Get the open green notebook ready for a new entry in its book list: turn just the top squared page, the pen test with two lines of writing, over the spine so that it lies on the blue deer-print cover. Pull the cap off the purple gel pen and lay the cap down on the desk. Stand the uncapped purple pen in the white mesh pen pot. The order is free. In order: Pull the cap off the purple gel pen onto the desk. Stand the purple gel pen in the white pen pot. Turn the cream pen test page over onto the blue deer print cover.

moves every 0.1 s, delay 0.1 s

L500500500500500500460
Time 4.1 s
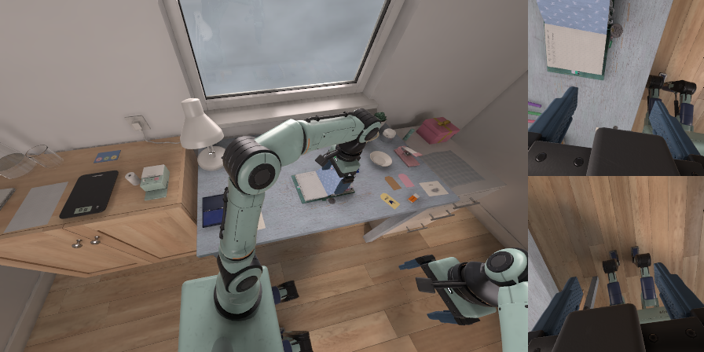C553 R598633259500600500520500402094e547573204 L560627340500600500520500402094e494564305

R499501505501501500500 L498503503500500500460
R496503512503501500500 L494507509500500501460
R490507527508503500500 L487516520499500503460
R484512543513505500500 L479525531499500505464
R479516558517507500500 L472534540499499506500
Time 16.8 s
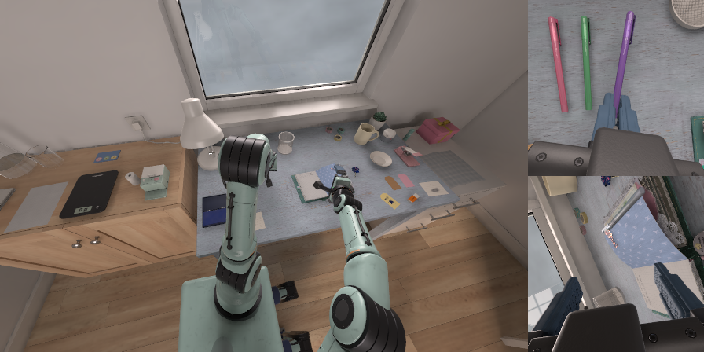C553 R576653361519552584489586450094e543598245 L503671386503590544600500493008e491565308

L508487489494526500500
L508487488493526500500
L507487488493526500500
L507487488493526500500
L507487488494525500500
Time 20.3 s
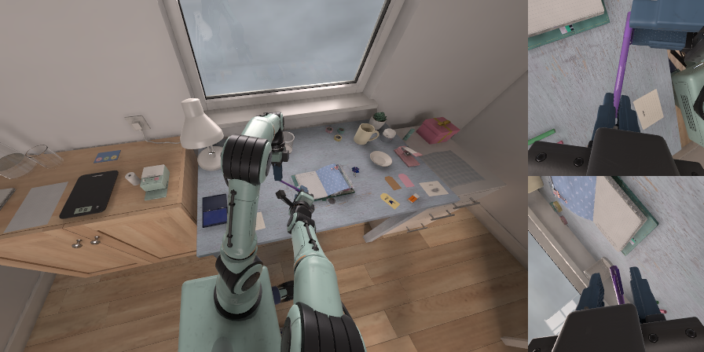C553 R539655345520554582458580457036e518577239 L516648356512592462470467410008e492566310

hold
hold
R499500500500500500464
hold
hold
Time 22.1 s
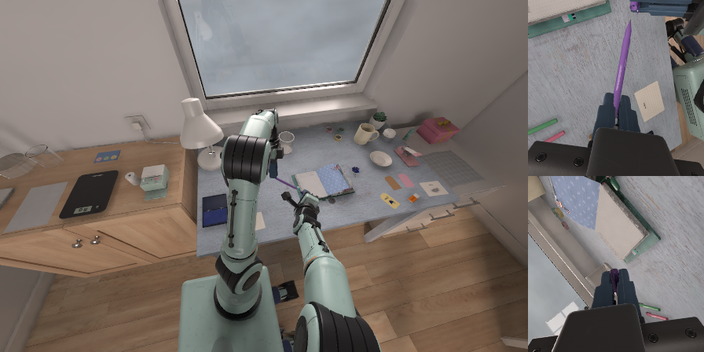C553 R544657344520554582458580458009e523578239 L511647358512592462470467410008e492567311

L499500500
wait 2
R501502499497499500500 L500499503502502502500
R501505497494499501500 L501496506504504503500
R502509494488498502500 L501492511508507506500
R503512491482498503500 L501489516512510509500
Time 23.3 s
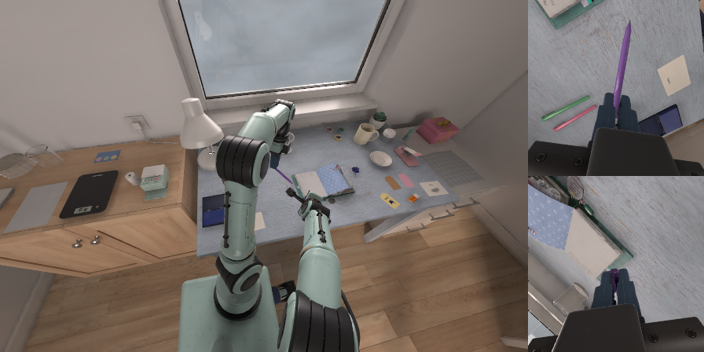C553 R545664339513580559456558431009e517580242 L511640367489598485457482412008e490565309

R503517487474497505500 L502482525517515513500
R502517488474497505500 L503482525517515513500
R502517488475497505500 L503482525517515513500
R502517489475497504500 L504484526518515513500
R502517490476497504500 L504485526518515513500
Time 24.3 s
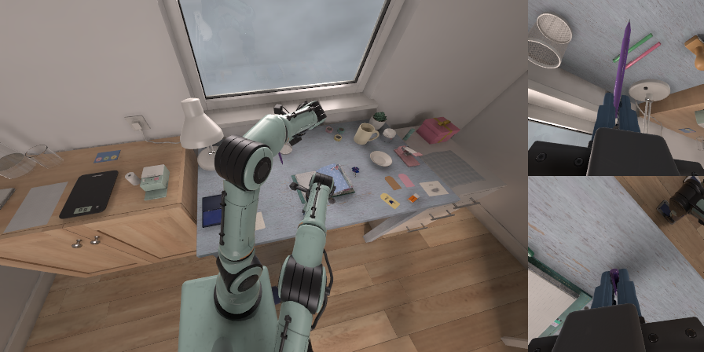C553 R547678331500600501459501409009e520607261 L514627389460581543426499432008e491564307

R500506500499500500515 L505486524515513511500
R500503500500500500500 L505489518512510508500
R500501500 L504493512508507506500
L502496506
hold
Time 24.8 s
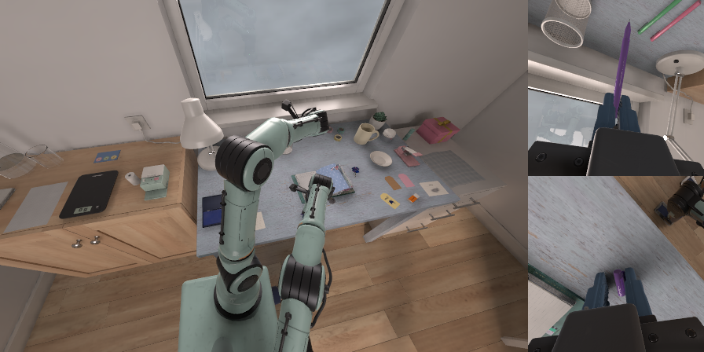C553 R547680331500600500460500409024e521610262 L516622397458567562417500444008e491564307

hold
hold
R500493500 L502500508
R500486500501500500540 L505501518
R503477502503499499540 L510501535
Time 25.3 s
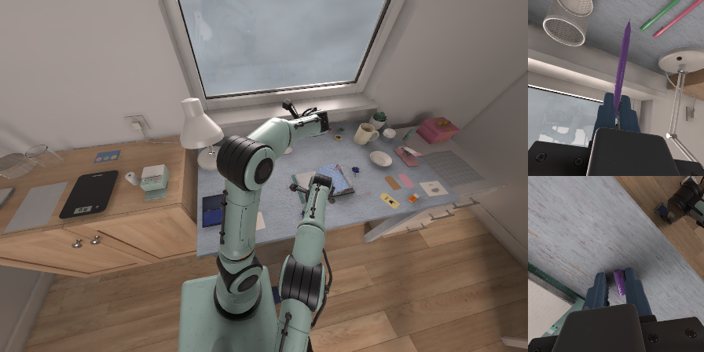C553 R547679331500600500460500409024e521610262 L516621399458566563417500445008e492565307

R506472504506498498540 L514501549501501500500
R512474507512497496533 L517502559
R517481510518495495500 L518502562
R520486512522494494500 L518503563
R521488513523493493500 L518506560
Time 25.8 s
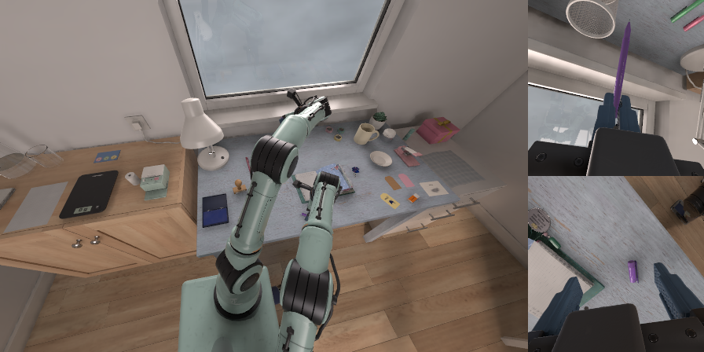C553 R551670333504599515464515408094e521600257 L522622419458566562417500445008e506574317

R521488513524493493500 L514518548
R522488513524493493500 L509532533
R522487513524494493500 L504546519
R522486513524494493500 L502553509
R521487513524494493500 L500553504
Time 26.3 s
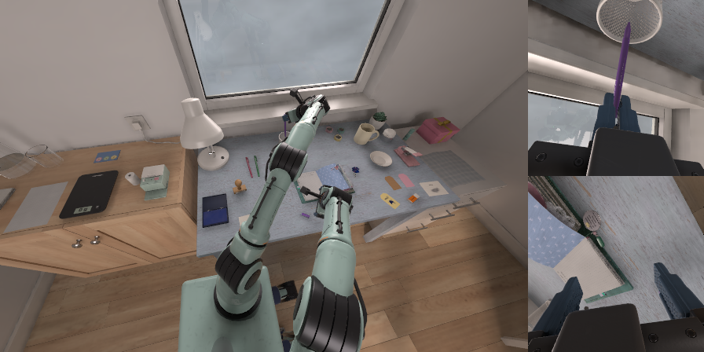C553 R561664339511586550477551417094e526587246 L526636435459566563416500445008e518593331

R521487513524493493500 L500547501
R519487511522494493500 L500537500
R517488509519495494500 L500526500
R512491506513497496500 L500516500
R507495504507498498500 L500509500
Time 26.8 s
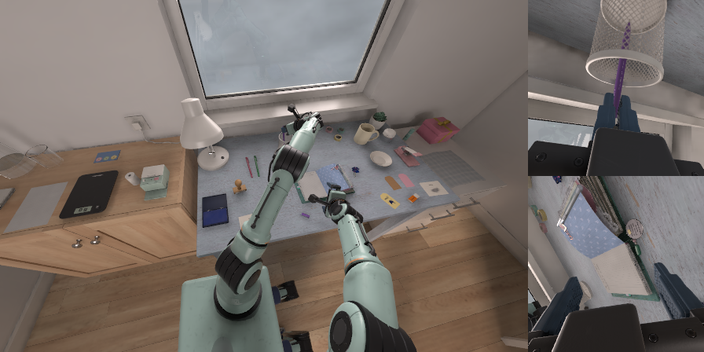C553 R568660344512567574488575434094e540586237 L526650436459566563416500445008e519596332

R503497502
hold
hold
L500500500500500500518
hold
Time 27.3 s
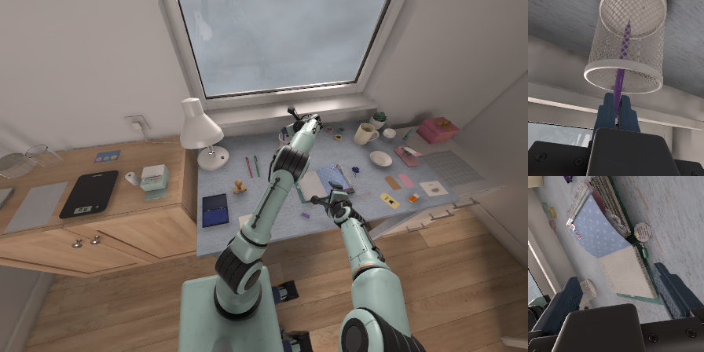C553 R569659344512565575490576436094e541587236 L526651436459566563416500445011e520596332

hold
hold
L500499499
L501496497
L504492493
L508484487500499500500
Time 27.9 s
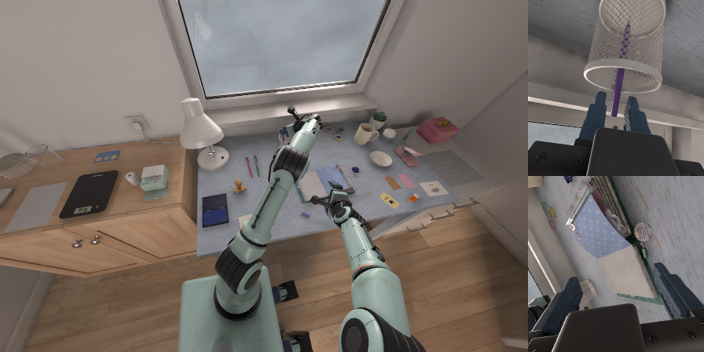C553 R569659344512565575490576436094e541587236 L526651435459566563416500445026e520596332

L512478480500498499500
L513478473499495497500
L512484467498491495500
L509494462496485492500
L507501460495481490500
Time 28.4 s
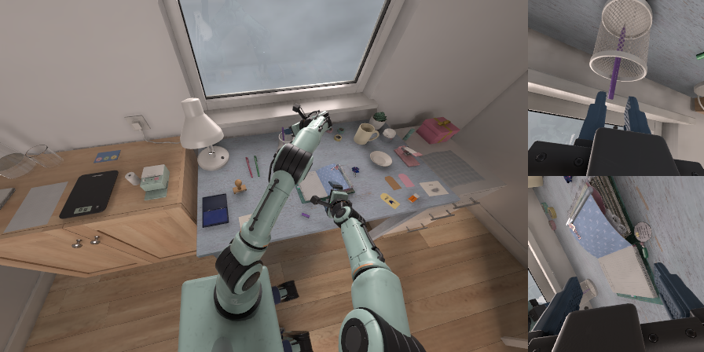C553 R569659344512565575490576436094e541587236 L531643424457569559421503438026e520589326

L506506458494479488500
L507508457494478487474
L507508456495478487500
L507509456495478487500
L507510457495478488500
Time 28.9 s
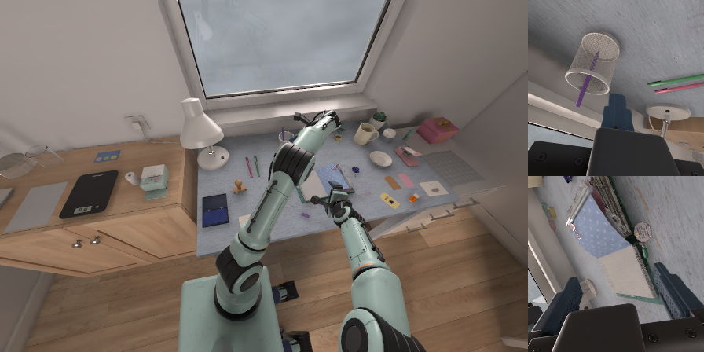C553 R569659344512565575489576436094e541587236 L534646406455580540445510417000e519584323

L507512458494478488500
L507515460494478487500
L508518461494478487500
L508520462494478487500
L508521462494478487500
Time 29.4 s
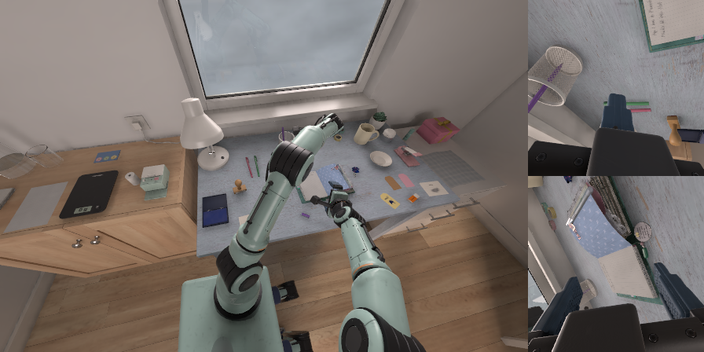C553 R569659344512565575490576436094e541587236 L537651391461589522472511405000e517581320

L508522462494478487500
L508522462495478487500
L508521462495478488500
L509520463495478488500
L508517468495481489500
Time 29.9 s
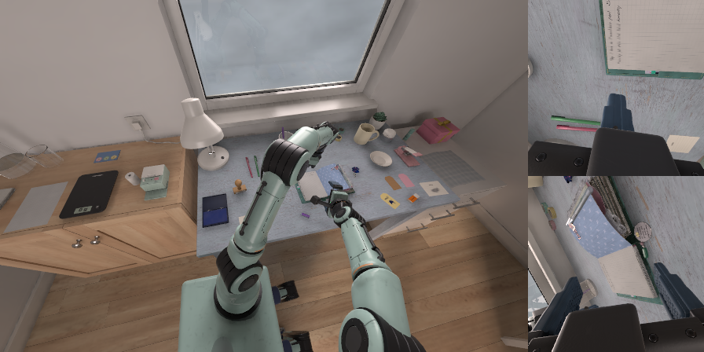C553 R569659344512565575489576436094e541587236 L540660376473596505504506400000e513577318

L506514475496485491500
L504509484497491494500
hold
L501501497499498499500
L500500500
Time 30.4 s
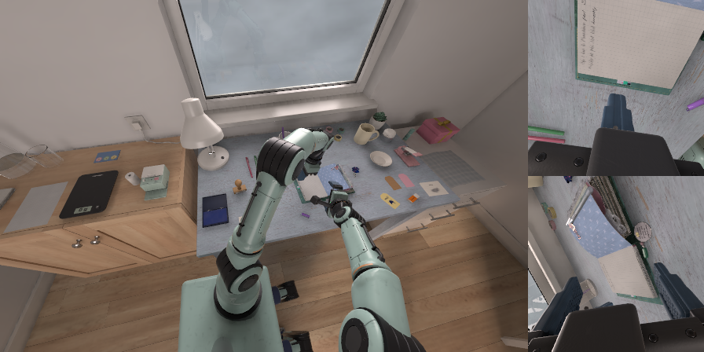C553 R569659344512565575490576436094e541587236 L542665367483598496521500402000e510575317

hold
hold
R500507501 L502508503
R499513503 L505516505
R499517504 L508525507
R500516504 L508529507
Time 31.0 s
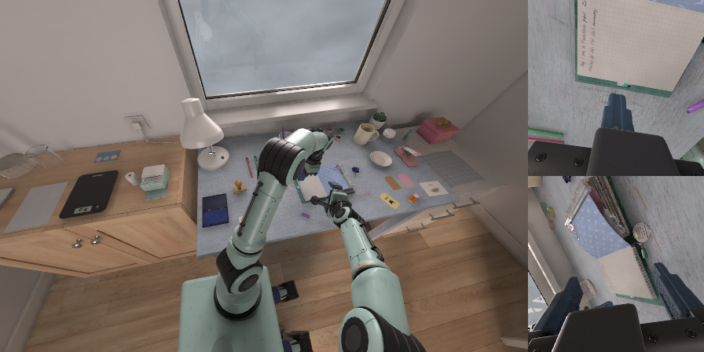C553 R569661344512565575490576436094e542588237 L543667368483598496522500402000e511576318

R500511502 L505523506
L503514503
hold
hold
L500501500
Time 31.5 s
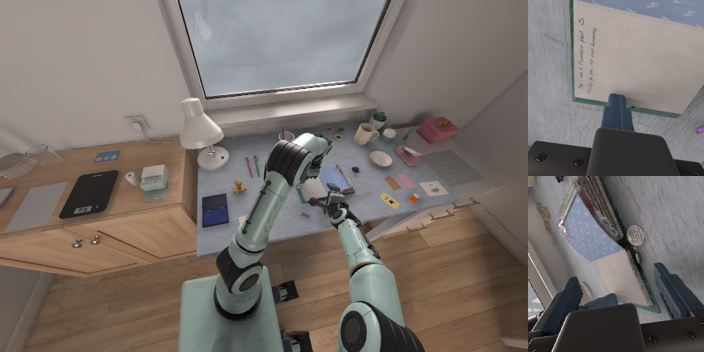C553 R569665345512565575490576436094e543590238 L545675370483598496522500402000e516580320

hold
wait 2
L500502500
L500503500
L500504500
L500503500
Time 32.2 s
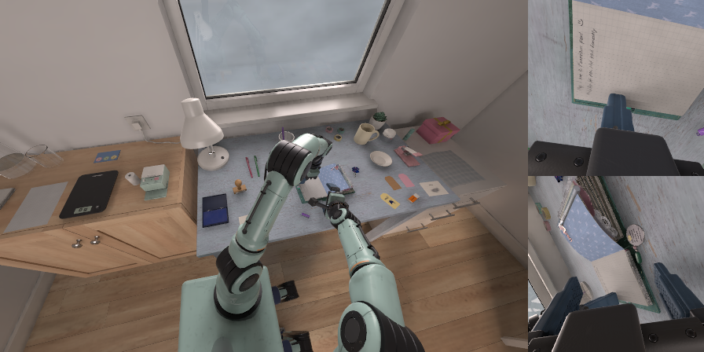C553 R569665345512565575490576436094e543590238 L545676370483598496522500402000e516581320

L500503500
L500504500
L500500500
hold
hold
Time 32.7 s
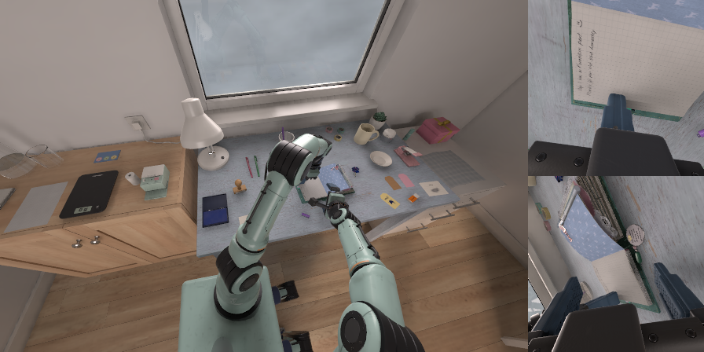C553 R569665345512565575490576436094e543590239 L545676370483599496522500402000e516581321

hold
hold
hold
hold
L501500500
L503500501
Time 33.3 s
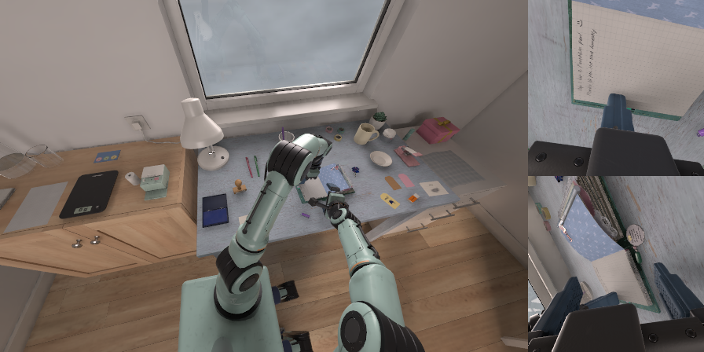C553 R569665345512565575490576436094e543590238 L545676370483598496522500402000e516581320

hold
hold
hold
hold
R500501510
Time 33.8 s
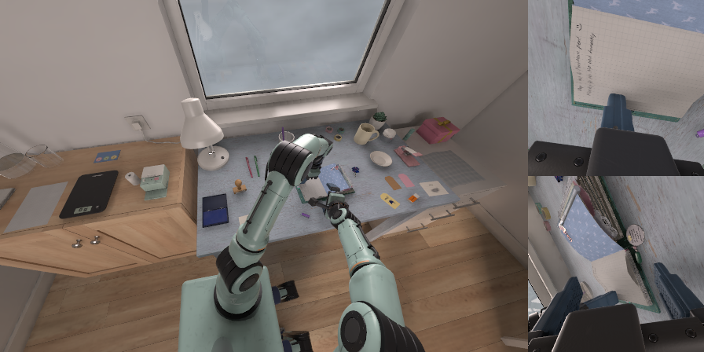C553 R569665345512565575490576436094e543590238 L546676370483598496522500402000e516581321

R500503521
R500504529
R500505530
R500503525
R501501519
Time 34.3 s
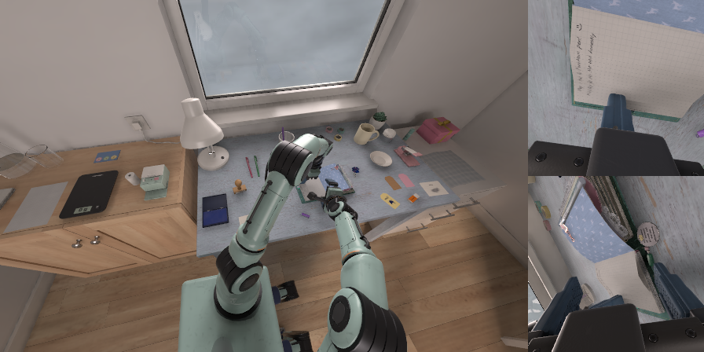C553 R569666353512565575490576436094e540595245 L546676370483598496522500402000e516581321

R501500512
R501498508
R500498505 L499498499
R500494504 L497495499
R499492504501500500500 L488487499
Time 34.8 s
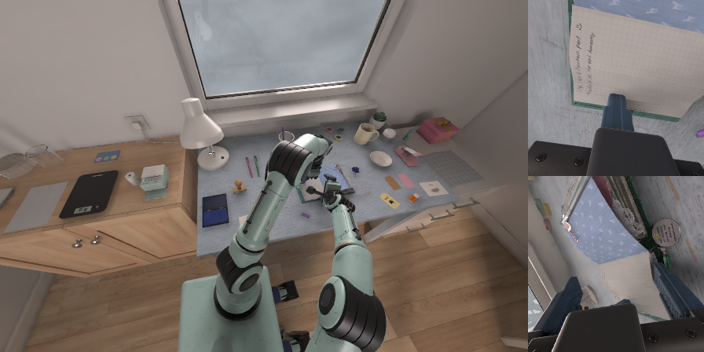C553 R569666359512565575490576436094e538600249 L546676370483598496522500402000e516581320

R500488504502501500500 L479479499
R501483504504502499500 L472471499
R503478504505502499500 L469466497
R509477504508503498500 L469463496
R515477504510504498500 L469461496
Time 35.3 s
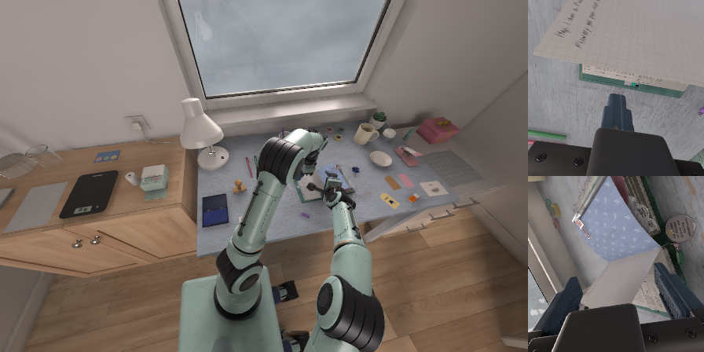C553 R569660360514562578489579439094e538598248 L536666370483599496522500402000e507573316

R518482503509504498500 L469461496
R518487501508503499500 L471463496
R512493501505502499500 L479474497
R507497500
L496496500
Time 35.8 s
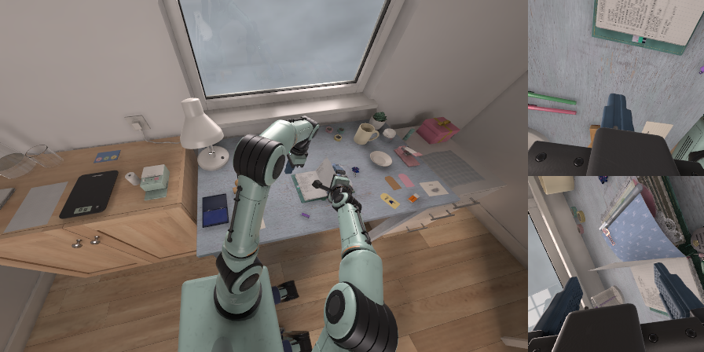C553 R575654361519552583488585449094e541598246 L526652368483599496522500402000e497568311

hold
hold
hold
hold
R501497494 L501498498500500500540
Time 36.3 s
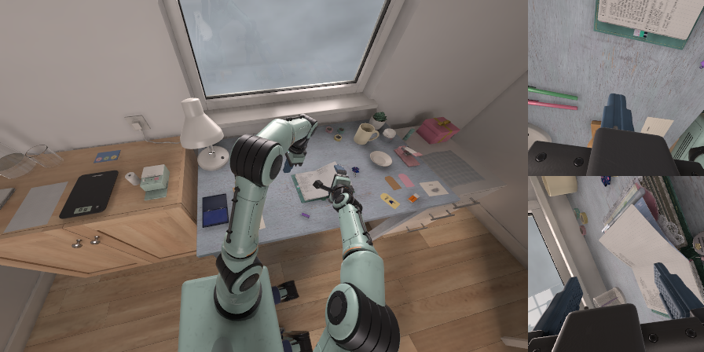C553 R576653361519552583488586450094e541598246 L525651368483598496522500402000e497567311

R503493486 L501494496500500500540
R506485472 L502488492500500500540
R509479460 L503484488500500500540
R511476452 L503481486500500500540
R511476452 L503481486500500500515
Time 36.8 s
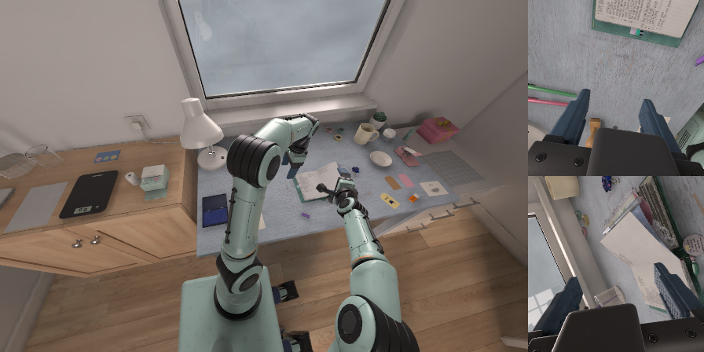C553 R577650354519552583488586450094e544592239 L525648366483598496522500402078e495566310

R508481463 L502485490
R505487476 L502490494
R502494488 L501495497
hold
hold
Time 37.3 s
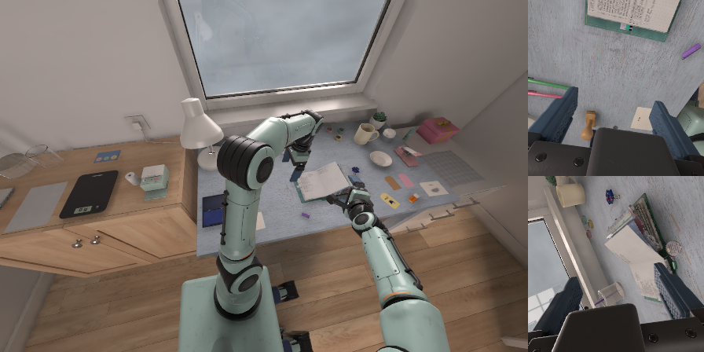C553 R580642340519552583488586450094e547583225 L526642362483598496522500402093e492565307

hold
R501500500
hold
hold
hold
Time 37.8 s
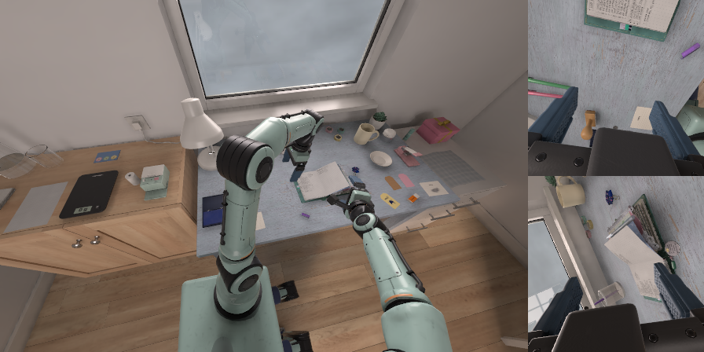C553 R581642339519552583488586450094e547583225 L526642362483598496522500402093e492565307

hold
hold
hold
hold
hold
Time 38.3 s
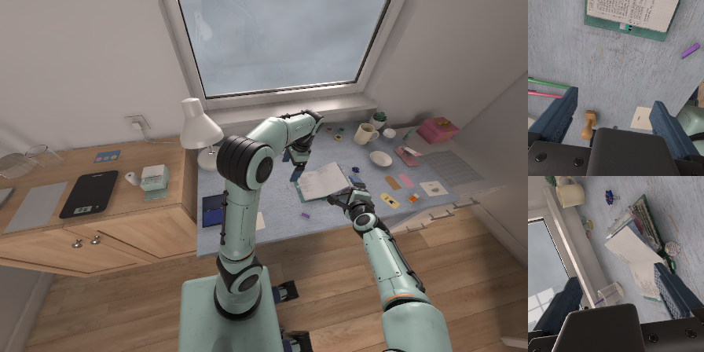C553 R581642339519552583488586449094e547583225 L526642362483598496522500402093e492565307

done
